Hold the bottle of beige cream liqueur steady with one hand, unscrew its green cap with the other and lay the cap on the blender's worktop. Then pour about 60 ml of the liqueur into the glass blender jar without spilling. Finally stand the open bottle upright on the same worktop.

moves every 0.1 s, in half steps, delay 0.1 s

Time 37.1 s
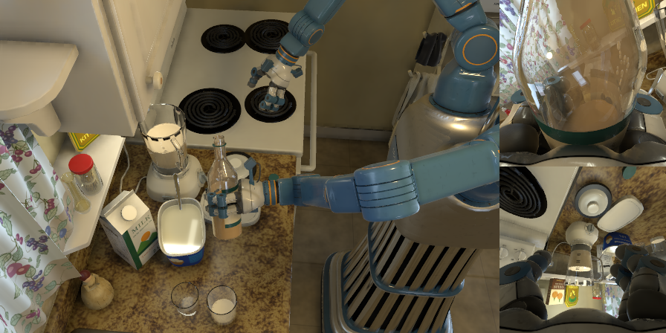C553 R507731492447582477539500408079t500448616i515550617m485550617e588632523 L478733404400503494497547588038t500535615i515475617m485475617e558669366

L525564495530514501500
L524568493532514500500
L524566493529514500500
L524562493526512499500
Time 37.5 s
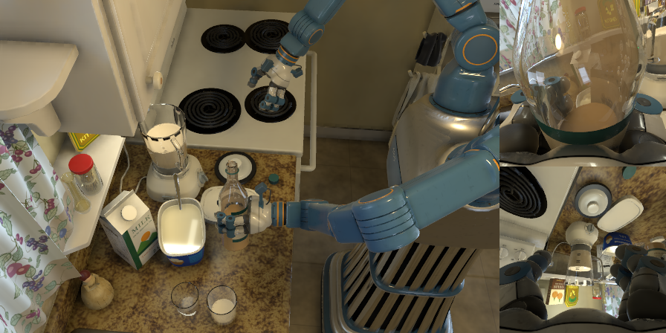C553 R507731492447582477539500408079t500448616i515550617m485550617e588632523 L484750403400502507507522597038t500535615i515475617m485475617e560687359

L526558492526510499500
L528558491523508499500
L527552489518504498500
L522544490513502498500
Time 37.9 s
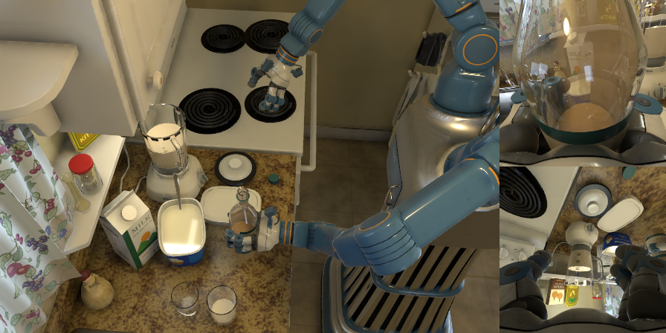C553 R507731492447582477539500408079t500448616i515550617m485550617e588632523 L489764401401500513513505599038t500535615i515475617m485475617e563699355

L519538492509502499500
L515536494506500498500
L509526496
L504516499
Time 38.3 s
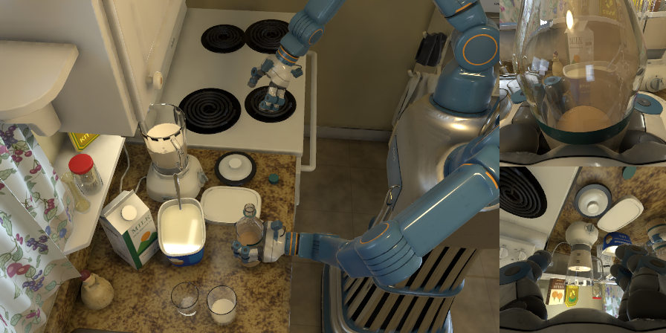C553 R507731492447582477539500408079t500448616i515550617m485550617e588632523 L492772399401500513513499599038t500535615i515475617m485475617e565706355

L502508499501500497500
L502504499t500490498i501515493m500515492
hold
hold
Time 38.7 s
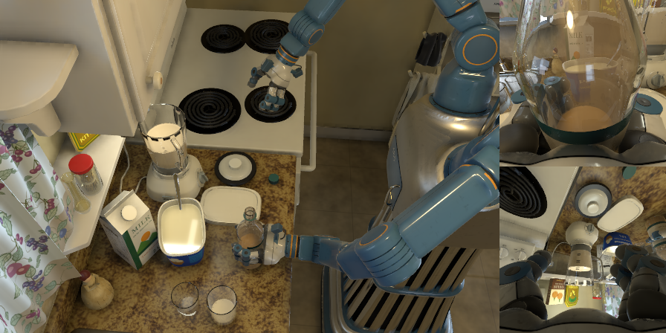C553 R507731492447582477539500408079t500448616i515550617m485550617e588632523 L492773399401500513513499599038t500535615i515475617m485475617e565707355

L503500501500500500500t500493498i501511495m501512494
Lt500497499i500504498m500504498
L502500499500500500500t500501500i500499500m500499500
Lt500501500
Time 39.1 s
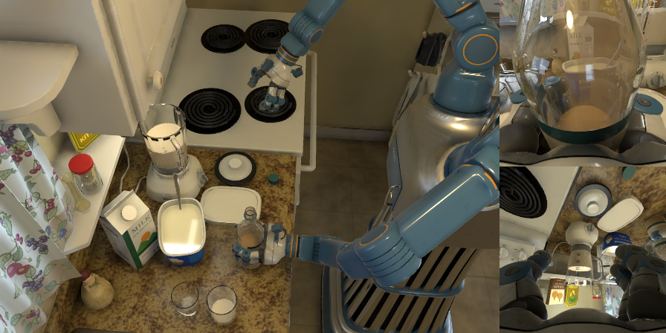C553 R507731492447582477539500408079t500448616i515550617m485550617e588632523 L493773399401500513513499599040t500536615i515473617m485473617e565708356

Lt500502500i500499500m500499500
Lt500502500i500499500m500499500
Lt500505500i500493499m500493499
Lt500512501i500484500m500484500
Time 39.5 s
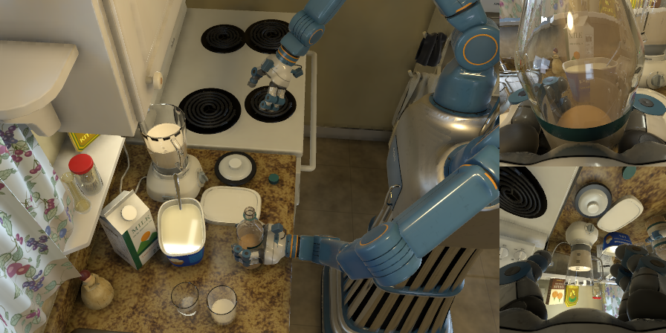C553 R507731492447582477539500408079t500448616i515550617m485550617e588632523 L493774399401500513513499599046t500539615i515470617m485470617e565708356

Lt500520500i500478500m500477500
L500498500t500520499i500483500m500483500
Lt500516498i500490500m500491500
Lt500503500i500496500
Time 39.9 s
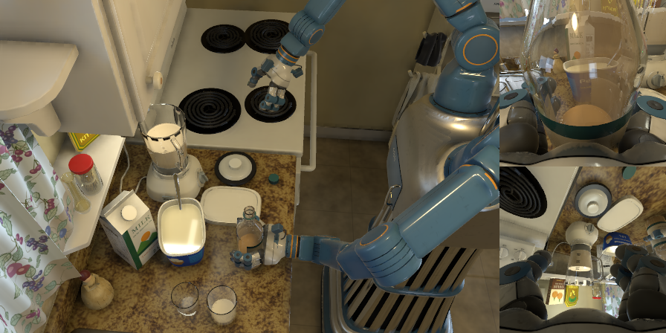C553 R507731492447582477539500408079t500448616i515550617m485550617e588632523 L493773399401500513513499599085t500559615i515452617m485452617e565708355

Lt500500501i500494500m500494500
L507498500t500502501i500491500m500490500
L513498498t500502501
L525498495t500500501
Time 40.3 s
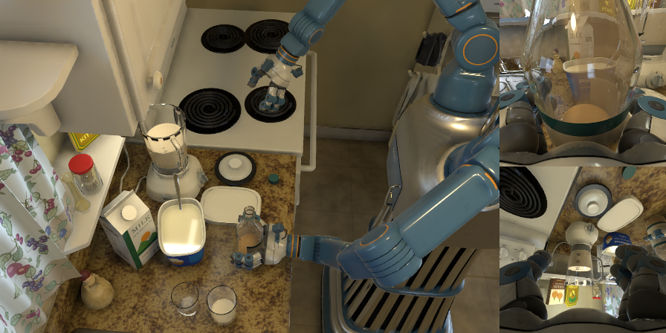C553 R507731492447582477539500408079t500448616i515550617m485550617e588632523 L493773399401500513513499599093t500561616i515446618m485445618e565708355

L539498493t500498500
L550496492
L558492492i500499500
L564486491499502496500
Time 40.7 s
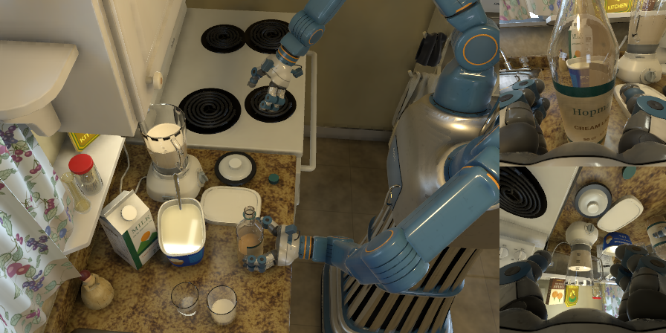C553 R507731492447582477539500408079t500448616i515550617m485550617e588632523 L503773398401500513513499599095t500560616i515442618m485442618e567707352

L567478488497504492500
L566470484498506489500
L564464483498508487500
L556464483497508485500
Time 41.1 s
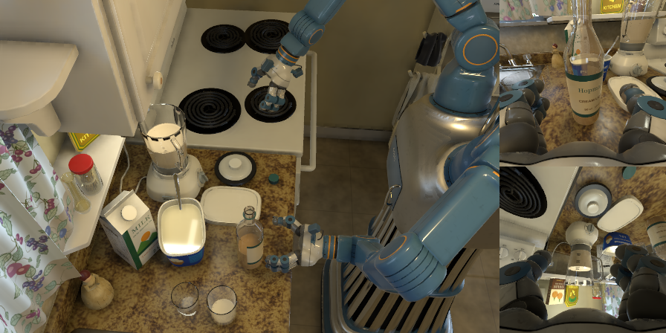C553 R507731492447582477539500408079t500448616i515550617m485550617e588632523 L519766394402509517517499598095t500560616i515442618m485442618e572696343

L547468487495508486500
L532478490496506491500
L518486495498504494500
L508494497
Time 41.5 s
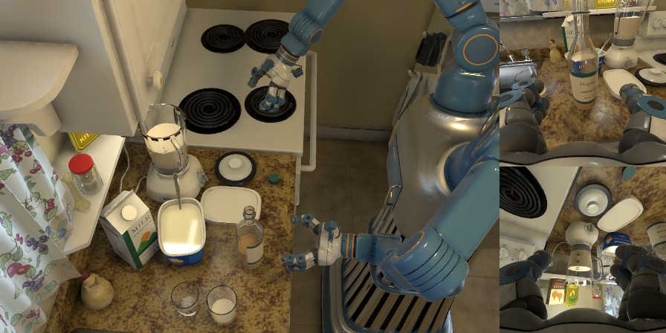C553 R507731492447582477539500408079t500448616i515550617m485550617e587632523 L526761392404517521521500598095t500560616i515442618m485442618e575687340

hold
hold
L500498500
hold
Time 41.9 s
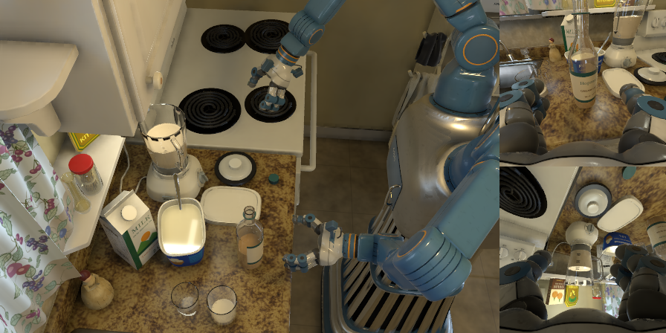C553 R507731492447582477539500408079t500448616i515550617m485550617e588632523 L527761392404518522522500598095t500560616i515442618m485442618e575685340

hold
L497500499
hold
hold
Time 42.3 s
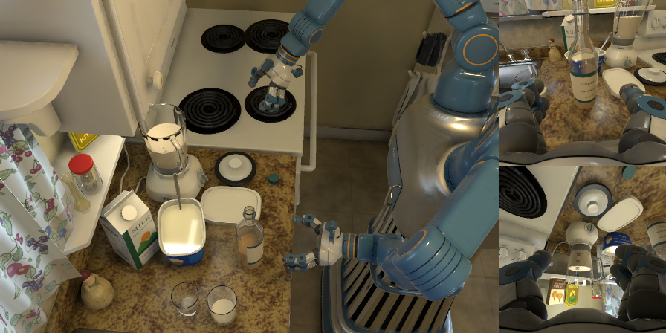C553 R507731492447582477539500408079t500448616i515550617m485550617e588632523 L526761392404518522522500598095t500560616i515442618m485442618e575685340

hold
hold
hold
hold
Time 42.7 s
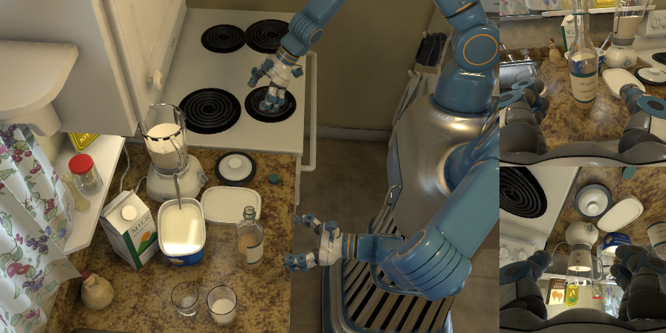C553 R507731492447582477539500408079t500448616i515550617m485550617e588632523 L526761392404518522522500598095t500560616i515442618m485442618e575685340

hold
hold
hold
hold
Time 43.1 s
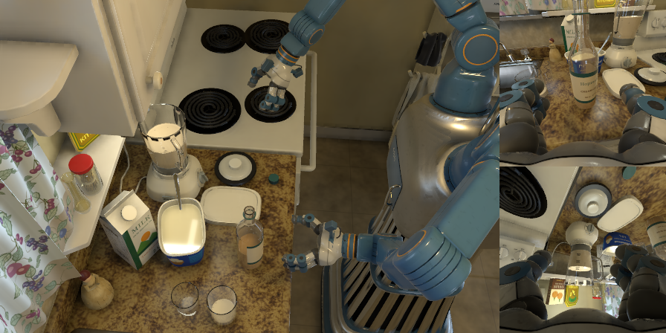C553 R507731492447582477539500408079t500448616i515550617m485550617e588632523 L526761392404518522522500598095t500560616i515442618m485442618e575685340

hold
hold
hold
hold
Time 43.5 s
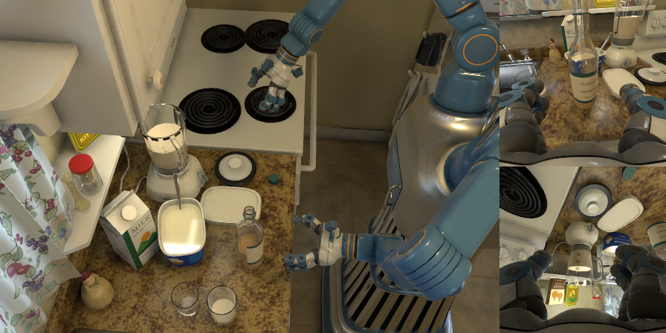C553 R507731492447582477539500408079t500448616i515550617m485550617e588632523 L526761392404518522522500598095t500560616i515442618m485442618e575685340

hold
hold
hold
hold
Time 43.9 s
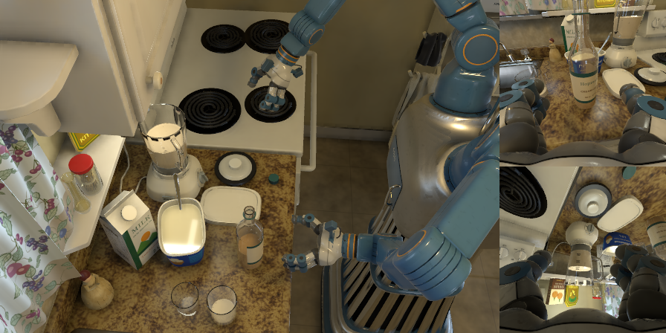C553 R507731492447582477539500408079t500448616i515550617m485550617e588632523 L526761392404518522522500598095t500560616i515442618m485442618e575685340

done
